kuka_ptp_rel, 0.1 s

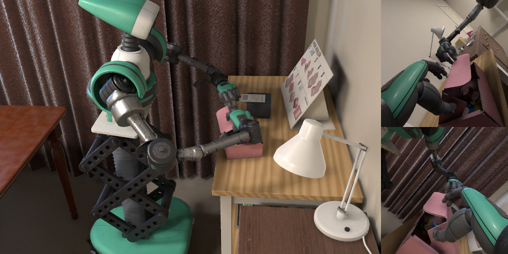R joints 55 42 -48 84 131 -83 -86, 450 -81 925, -17 57 -81, -32 74 59, 68, tips 15 5 124, 23 89 125, 6 88 125, -10 40 66, -22 39 59. L joints 26 63 -38 126 100 -21 -53, 438 58 926, 39 -51 -77, -22 76 -62, 68, tips 15 -5 124, 24 -88 125, 6 -88 126, -10 -40 66, -21 -39 60. Torso joints 233. Base. Camera 517 -1490 1798, -14 84 -52, 99 13 -5

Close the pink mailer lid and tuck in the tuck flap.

R: GRIP(53.1)
L: PTP_REL {A1 1.45, A2 0.32, A3 -0.72, A4 0.06, A5 -2.22, A6 -1.13, A7 2.76}
L: GRIP(63.7)
